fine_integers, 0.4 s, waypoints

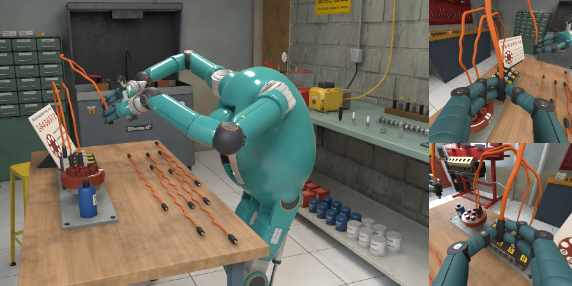R 538 -287 290, 77 51 -39, 57 -82 5, 10, tips 0 -14 145, 12 15 146, -12 12 146. L 561 6 301, 45 -81 -36, -87 -49 0, 10, tips 0 15 145, 12 -12 146, -12 -11 146. Base. Camera 754 1583 595, -33 -91 -25, -94 35 -1
53808,-28685,29007,-22723,-7627,-15405,993,0,-1372,14488,1151,1487,14584,-1151,1175,14582,56138,649,30051,19023,-11181,12990,955,0,1530,14534,1152,-1155,14635,-1151,-1115,14591,0,0,0

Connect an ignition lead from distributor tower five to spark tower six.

54569,-28774,27610,-22812,-7293,-15981,1,0,466,13657,1152,361,14163,-1151,-531,13782,57748,984,28940,18859,-10918,13354,0,0,-298,13725,1152,364,14016,-1151,696,13778,2,-1,0
